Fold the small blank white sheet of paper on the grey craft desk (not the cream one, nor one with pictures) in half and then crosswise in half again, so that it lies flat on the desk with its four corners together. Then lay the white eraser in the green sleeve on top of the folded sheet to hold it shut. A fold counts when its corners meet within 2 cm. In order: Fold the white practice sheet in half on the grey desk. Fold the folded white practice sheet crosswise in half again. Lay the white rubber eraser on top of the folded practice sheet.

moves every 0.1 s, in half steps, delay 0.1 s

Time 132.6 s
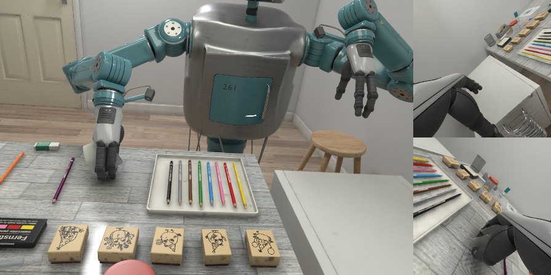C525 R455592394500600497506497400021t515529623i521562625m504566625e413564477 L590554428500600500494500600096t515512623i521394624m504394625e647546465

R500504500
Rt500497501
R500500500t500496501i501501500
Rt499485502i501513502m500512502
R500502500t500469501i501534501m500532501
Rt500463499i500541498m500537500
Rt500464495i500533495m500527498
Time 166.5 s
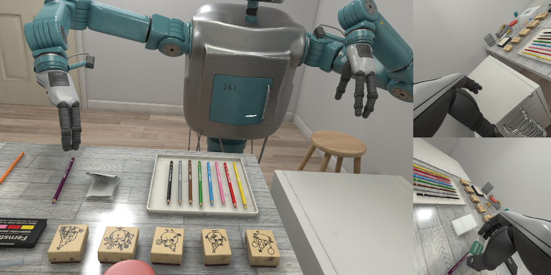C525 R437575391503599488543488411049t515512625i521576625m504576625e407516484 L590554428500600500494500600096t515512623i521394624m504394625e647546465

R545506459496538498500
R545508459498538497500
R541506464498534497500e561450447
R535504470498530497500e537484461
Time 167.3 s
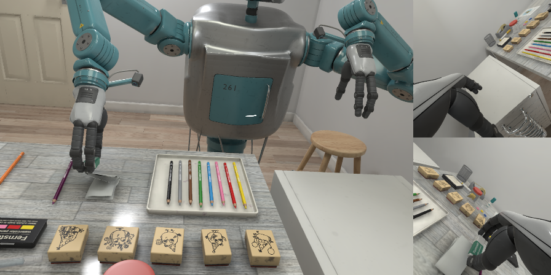C525 R451577378501599485503485401049t515512625i521576625m504576625e424501469 L590554428500600500494500600096t515512623i521394624m504394625e647546465

R499500498498500501500
hold
hold
hold
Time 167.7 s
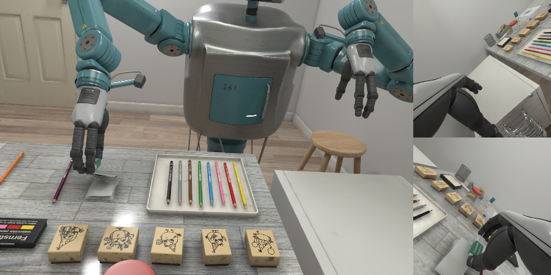C525 R452577378500599484503484401049t515512625i521576625m504576625e423502469 L590554428500600500494500600096t515512623i521394624m504394625e647546465

R505500501506500499500
R511502503512502500500e513494490
R515504502514502501500e512500486
R514504503514500501500e509504488
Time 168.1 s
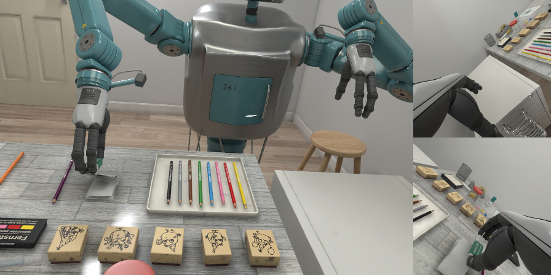C525 R453578378500599489502489401049t515512625i521576625m504576625e425501467 L590554428500600500494500600096t515512623i521394624m504394625e647546465

R509504504
hold
hold
hold
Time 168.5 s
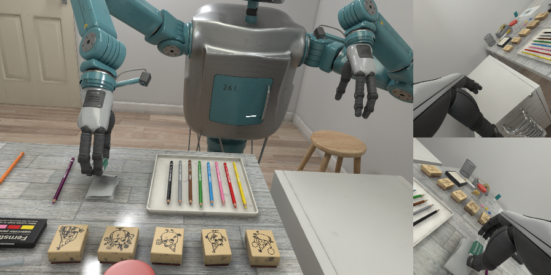C525 R454578379500600495503495400049t515512625i521576625m504576625e426501466 L590554428500600500494500600096t515512623i521394624m504394625e647546465

hold
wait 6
R501504497
R501510495502500499500e495512496
R502516492e494522490
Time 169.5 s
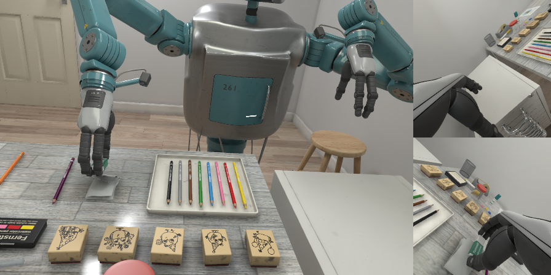C525 R455579378500600495503495400049t515512625i521576625m504576625e426502465 L590554428500600500494500600096t515512623i521394624m504394625e647546465

R500520493e492524491
R499520491
R499518491
R500518493
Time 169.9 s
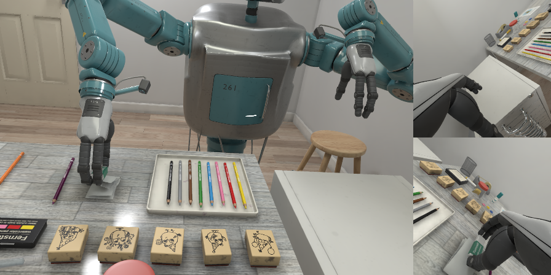C525 R455583377501600495503495400049t515512625i521576625m504576625e425506463 L590554428500600500494500600096t515512623i521394624m504394625e647546465

R501518495
R500514496
R500512496
R499510498
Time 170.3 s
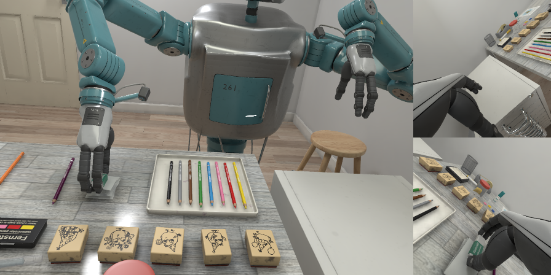C525 R455586376501600495503495400049t515512625i521576625m504576625e426507462 L590554428500600500494500600096t515512623i521394624m504394625e647546465

R499510498
hold
R500502500
hold
